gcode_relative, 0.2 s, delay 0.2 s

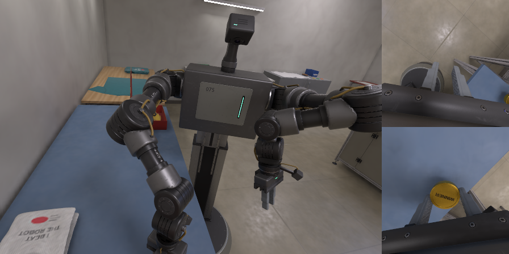R 580 -122 45, 1 0 -100, 34 94 0, 54. L 407 197 202, 21 22 -95, 72 -70 0, 28. Base. Camera 913 -84 714, -89 -4 -46, -11 99 12

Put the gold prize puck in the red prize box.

T1 G91 G1 X-4.7 Y3.8 Z10.9 A0.0 B0.5 C7.4 S44.2
